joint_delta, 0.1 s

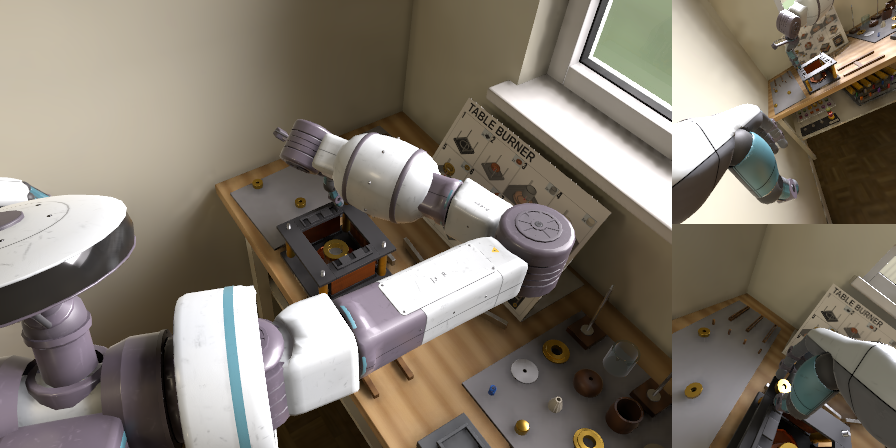R joints 103 76 -80 124 51 -102 110, 611 -454 134, 2 1 -100, 43 -90 0, 22, tips 20 36 153, 34 79 154, 9 79 154. L joints 122 75 -83 137 98 -60 4, 501 178 255, 1 0 -100, -50 86 -1, 58, tips 21 -19 153, 30 -97 154, 6 -97 155. Torso joints 451. Base. Camera -311 -256 1100, 65 -12 -75, -19 -98 0

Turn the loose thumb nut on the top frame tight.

R500497499497502496495502t501500500i500501500m500502500 L499500500499500501499499t500500500i501500500m500500499 B500500500
